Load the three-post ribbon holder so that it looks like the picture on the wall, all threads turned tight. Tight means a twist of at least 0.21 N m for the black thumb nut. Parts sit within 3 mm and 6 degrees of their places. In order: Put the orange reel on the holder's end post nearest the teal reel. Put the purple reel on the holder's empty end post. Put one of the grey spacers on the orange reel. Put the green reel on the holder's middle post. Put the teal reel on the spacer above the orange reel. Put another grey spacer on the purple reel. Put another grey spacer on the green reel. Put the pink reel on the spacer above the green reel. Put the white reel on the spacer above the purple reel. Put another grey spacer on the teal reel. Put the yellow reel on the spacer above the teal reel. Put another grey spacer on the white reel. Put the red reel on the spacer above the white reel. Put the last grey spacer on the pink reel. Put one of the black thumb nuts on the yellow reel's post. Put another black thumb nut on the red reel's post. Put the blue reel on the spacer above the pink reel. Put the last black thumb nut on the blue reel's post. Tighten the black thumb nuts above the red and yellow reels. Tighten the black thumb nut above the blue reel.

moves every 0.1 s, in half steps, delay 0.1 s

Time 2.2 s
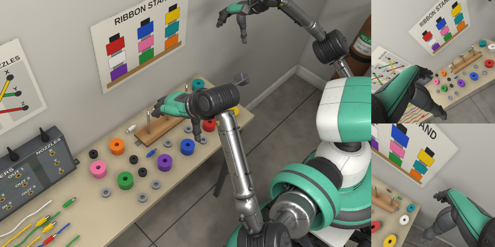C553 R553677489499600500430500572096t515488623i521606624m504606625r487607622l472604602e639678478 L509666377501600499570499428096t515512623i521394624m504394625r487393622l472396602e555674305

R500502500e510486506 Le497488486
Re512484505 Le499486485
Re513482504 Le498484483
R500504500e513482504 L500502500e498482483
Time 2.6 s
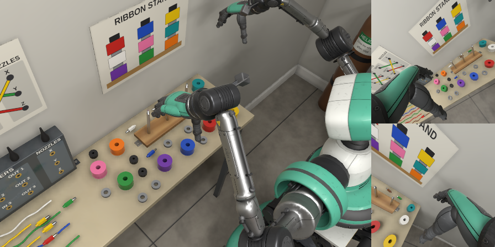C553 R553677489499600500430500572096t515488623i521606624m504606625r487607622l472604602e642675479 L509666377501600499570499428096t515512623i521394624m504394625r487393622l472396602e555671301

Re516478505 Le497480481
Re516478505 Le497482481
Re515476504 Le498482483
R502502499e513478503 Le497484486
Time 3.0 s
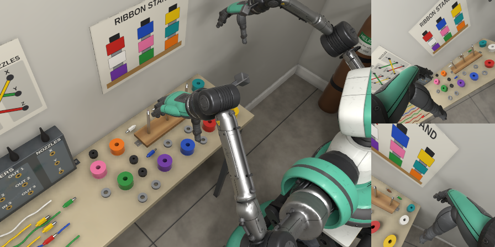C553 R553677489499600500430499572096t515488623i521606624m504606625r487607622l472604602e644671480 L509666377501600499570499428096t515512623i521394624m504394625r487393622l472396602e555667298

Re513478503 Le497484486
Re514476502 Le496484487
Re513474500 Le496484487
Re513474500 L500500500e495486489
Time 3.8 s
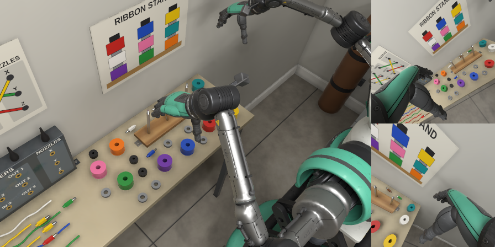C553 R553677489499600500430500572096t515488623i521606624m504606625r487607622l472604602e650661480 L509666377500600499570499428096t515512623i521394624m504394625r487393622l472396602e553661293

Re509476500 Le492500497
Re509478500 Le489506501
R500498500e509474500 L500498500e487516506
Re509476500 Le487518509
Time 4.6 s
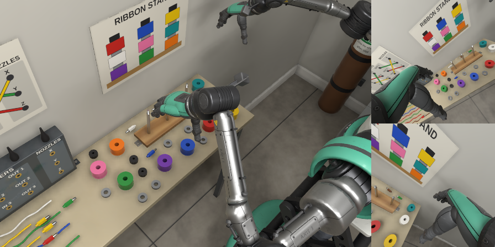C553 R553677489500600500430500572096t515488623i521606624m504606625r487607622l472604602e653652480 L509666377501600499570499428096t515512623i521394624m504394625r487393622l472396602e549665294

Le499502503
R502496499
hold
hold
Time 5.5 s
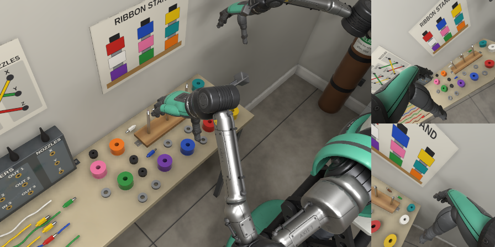C553 R553677489499600500430500572096t515488623i521606624m504606625r487607622l472604602e653650480 L509666377501600499570499428096t515512623i521394624m504394625r487393622l472396602e549666295

E455553
hold
hold
hold
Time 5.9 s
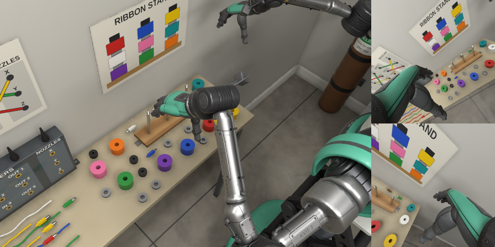C553 R553677489499600500430500572096t515488623i521606624m504606625r487607622l472604602e653650480 L509666377501600499570499428096t515512623i521394624m504394625r487393622l472396602e549666295

hold
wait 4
Li499500500m500513500r500505501
Li497500500m500539491r500528499l501515506
Li495500500m501556468r501560478l505546502
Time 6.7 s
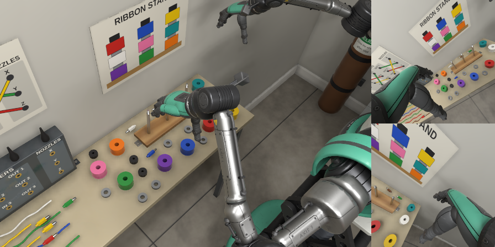C553 R553677489499600500430500572096t515488623i521606624m504606625r487607622l472604602e653650480 L509666377501600499570499428096t515512623i521394624m504397625r487394622l472396602e549666295

Li495500500m502545454r502558452l507563477
Lm502522461r504532448l506546454
Lm501505480r502507468l503517460
Lr500500489l501500479
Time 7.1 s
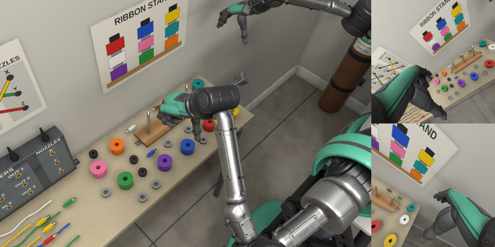C553 R553677489499600500430500572096t515488623i521606624m504606625r487607622l472604602e653650480 L509666377501600499570499428072t515512623i515395624m506456581r490460578l478461582e549666295

Lm500500498
Lr500500499
Ll500500498
Ri499500500m500493500r500499500
Ri497500500m500467494r500480501l501492504
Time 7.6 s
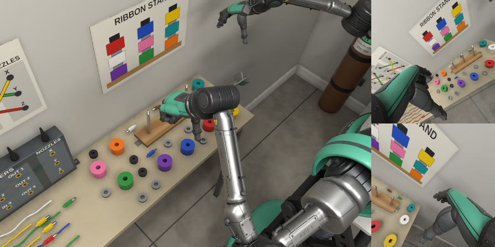C553 R553677489499600500430500572096t515488623i521606624m504606625r487607622l472604602e653650480 L509666377501600499570499428072t515512623i515395624m506456574r490460566l479461561e549666295

Ri495500500m501445473r501448487l503463506
Ri495500500m502450457r502438457l507439486
Rm502473461r502459447l506447460
Rl504474456
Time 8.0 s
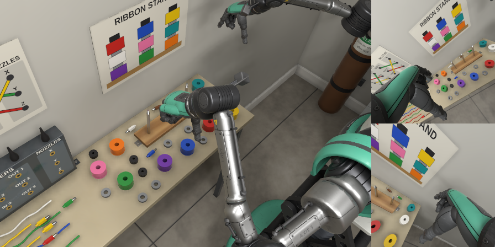C553 R553677489499600500430500572075t515488623i516605624m505551599r488553606l475564607e653650480 L509666377501600499570499428072t515512623i515395624m506456574r490460566l478461559e549666295

Rm501497492r501499488
Rm500500495r501500498l500501489
Rr500500498l500501496
Rr500501496l500501497
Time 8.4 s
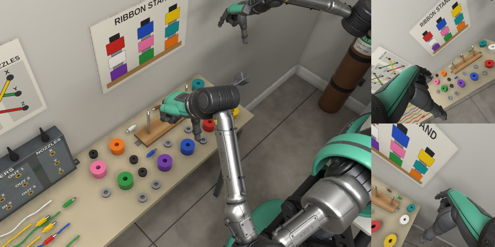C553 R553677489499600500430500572072t515488623i515605624m506543577r490540570l479538563e653650480 L509666377501600499570499428072t515512623i515395624m506456574r490460566l478461559e549666295

Rr500500498
Rr500500499
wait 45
R499500496497500502500
R497502490491502504500
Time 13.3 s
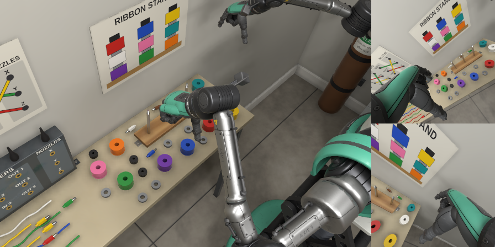C553 R553677489499600500430500572072t515488623i515605624m506544575r490540567l478539560e653650480 L509666377501600499570499428072t515512623i515395624m506456574r490460566l478461559e549666295

R494504482483504510500e508502504
R490506473475506514500e511500504
R488504464466506518500e516502508
R487500452457510523500e516506508
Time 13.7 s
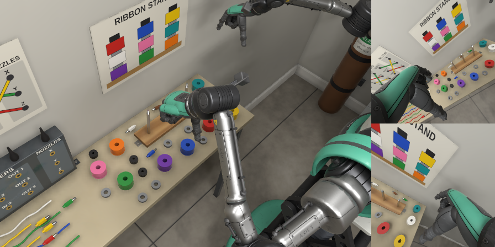C553 R551677485493599489432503573072t515488623i515605624m506544575r490540567l478539560e655650481 L509666377501600499570499428072t515512623i515395624m506456574r490460566l478461559e549666295

R486494445446514525500e524504509
R486492438436518525500e527506510
R489480436426522525500e529506516
R491468434418526524500e532506516
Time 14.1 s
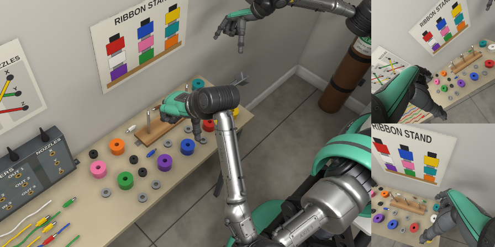C553 R548676473475587457437519575072t515488623i515605624m506544575r490540567l478539560e659651483 L509666377501600499570499428072t515512623i515395624m506456574r490460566l478461559e549666295

R493456438407530523500e536510515
R498444444396536518500e536506515
R502432456387538513500e541508514
R505422474378540507500e542508513
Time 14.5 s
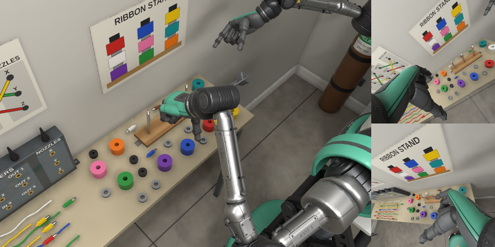C553 R545666459451541423446555564072t515488623i515605624m506544575r490540567l478539560e666653486 L509666377501600499570499428072t515512623i515395624m506456574r490460566l478461559e549666295

R508420494368542502500e544512512
R510422517362544496500e546512511
R514430542356544491500e547512509
R520444563352542486500e553512507
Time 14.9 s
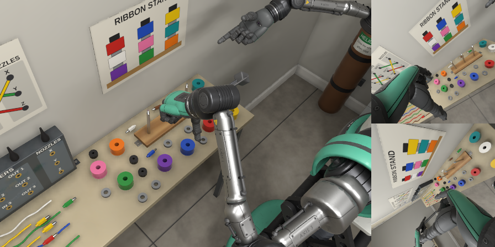C553 R545647457428472437457590509072t515488623i515605624m506544575r490540567l478539560e675654488 L509666377501600499570499428072t515512623i515395624m506456574r490460566l478461559e549666295

R523462580348540484500e552514506
R528486594347540483500
R535516599344540482500
R541540597344540482500
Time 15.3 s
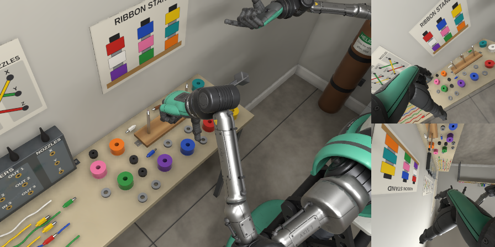C553 R550639478414453519455553428072t515488623i515605624m506544575r490540567l478539560e688657489 L509666377501600499570499428072t515512623i515395624m506456574r490460566l478461559e549666295

R547562589347540483500
R553580577351542482500
R560594563357544483500
R564602545365546484500e548506494
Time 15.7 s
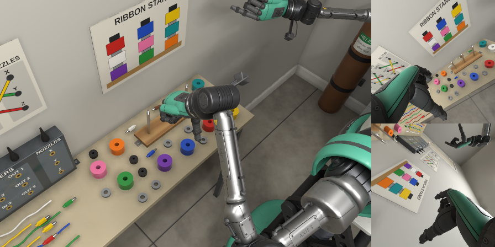C553 R559652496422505563437482424072t515488623i515605624m506544575r490540567l478539560e696658489 L509666377501600499570499428072t515512623i515395624m506456574r490460566l478461559e549666295

R568606527372546484500e540504493
R572602509381548485500e538502491
R574598495390548483500e536504491
R572592483401548482500e536502491
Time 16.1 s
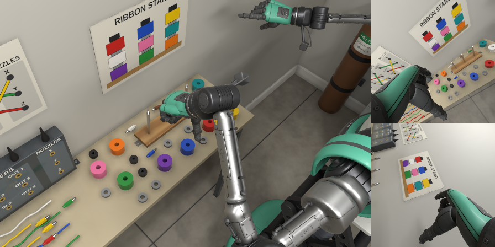C553 R574676502446569548418445487072t515488623i515605624m506544575r490540567l478539560e704660487 L509666377501600499570499428072t515512623i515395624m506456574r490460566l478461559e549666295

R568584474411544482500e528502491
R563570467421542482500
R558558467434538482500
R552548469444532482500
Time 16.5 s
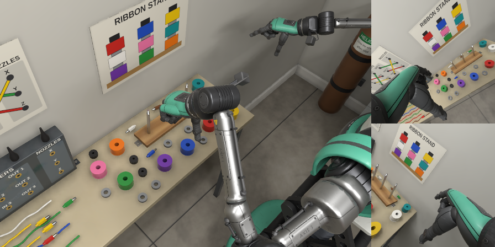C553 R589695496465593508418465545072t515488623i515605624m506544575r490540567l478539560e711660485 L509666377501600499570499428072t515512623i515395624m506456574r490460566l478461559e549666295

R543538470455528484500
R535526476465522487500
R526518481476516491500
R516512488485510494500
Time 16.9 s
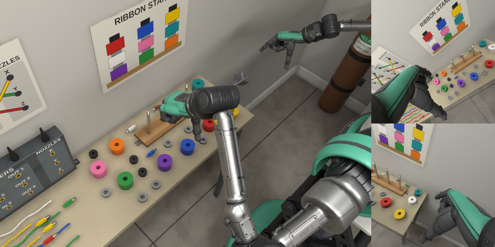C553 R598703489474595482428493569072t515488623i515605624m506544575r490540567l478539560e715661484 L509666377501600499570499428072t515512623i515395624m506456574r490460566l478461559e549666295

hold
R502500499
hold
hold
hold
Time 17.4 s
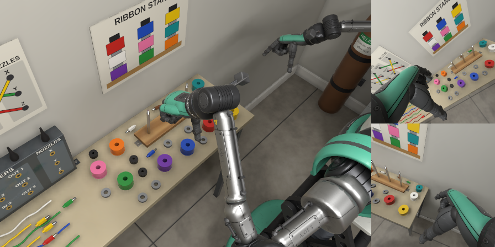C553 R601705487475594477431500572072t515488623i515605624m506544575r490540567l478539560e716662483 L509666377501600499570499428072t515512623i515395624m506456574r490460566l478461559e549666295

hold
B501503500
B505511501
B509522501
R490500497499500498500 B514533501
B518543502
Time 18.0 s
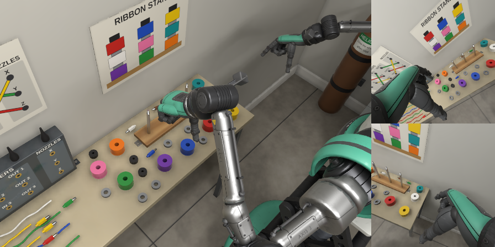C553 R598705486475594476430499572072t515488623i515605624m506544575r490540567l478539560e711662482 L507665376500600499570499428072t515512623i515395624m506456574r490460566l478461559e544666293

B522552503
B524558503
B525562503
B526564503
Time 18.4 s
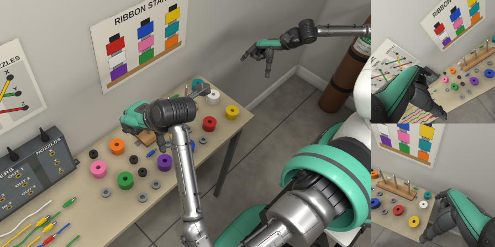C553 R572705475476594476430500571072t515488623i515605624m506544575r490540567l478539560e683662472 L481666365500600499570499429072t515512623i515395624m506456574r490460566l478461559e519666281

B526564503
B526562503
R500500500 B524557503
B521550502
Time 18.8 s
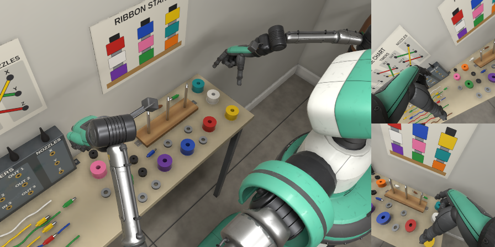C553 R548705465476594476429500571072t515488623i515605624m506544575r490540567l478539560e663662464 L458666354501600499571499429072t515512623i515395624m506456574r490460566l478461559e500666273

B517542502
B513532502
B509520501
B504509500
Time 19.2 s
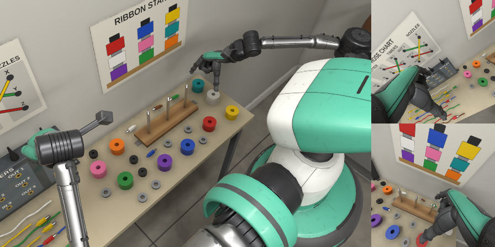C553 R529705457477594476429500570072t515488623i515605624m506544575r490540567l478539560e645662457 L440667346501600499571499430072t515512623i515395624m506456574r490460566l478461559e482666265

hold
hold
hold
hold
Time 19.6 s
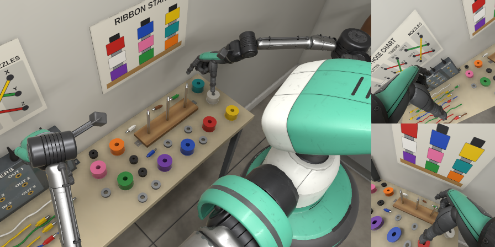C553 R527705457476594475429500570072t515488623i515605624m506544575r490540567l478539560e642662456 L439666345501600499571499430072t515512623i515395624m506456574r490460566l478461559e480666264

hold
hold
hold
hold
